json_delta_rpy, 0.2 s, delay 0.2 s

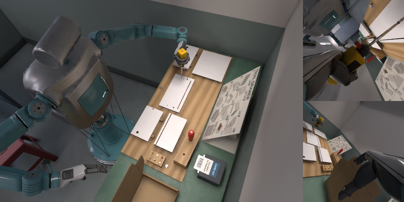R 416 -356 308, 32 28 -91, 68 59 42, 96, tips 15 -12 123, 21 106 124, 4 106 125. L 525 415 229, 86 -50 -6, 50 86 -5, 0, tips 17 -47 111, 22 -53 112, 5 -37 94. Base. Camera 800 -371 1172, -32 42 -85, 89 45 -11

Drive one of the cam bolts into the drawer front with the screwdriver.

{"left": {"position": {"x": 0.4, "y": 0.1, "z": -1.1}}}
